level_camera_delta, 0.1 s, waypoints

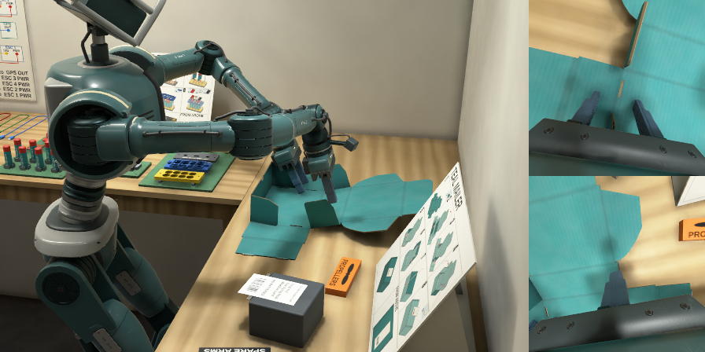R 163 688 1516, 27 96 -3, -18 2 -98, 0. L 105 761 1770, 42 90 -9, -20 0 -98, 59. Base. Camera 779, 0 38 92, 100 0 0

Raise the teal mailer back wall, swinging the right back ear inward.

R462498509499500502500 L501517503500500501471 B500500500
